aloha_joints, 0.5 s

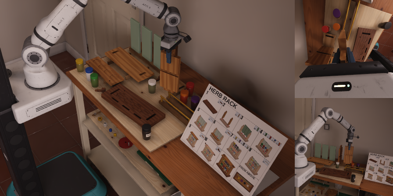R joints 31 37 85 0 58 40, 578 -313 279, 1 0 -100, -95 -33 -1, 18. Torso joints 598. Base. Camera -419 -1443 1310, 46 61 -65, 80 -61 0
[0.545, 0.641, 1.487, 0.004, 1.008, 0.691, 0.16, 0.598, 0.000, 0.000, 0.000]

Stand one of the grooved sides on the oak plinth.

[0.644, 0.559, 1.641, 0.003, 0.943, 1.344, 0.00, 0.598, 0.000, 0.000, 0.000]
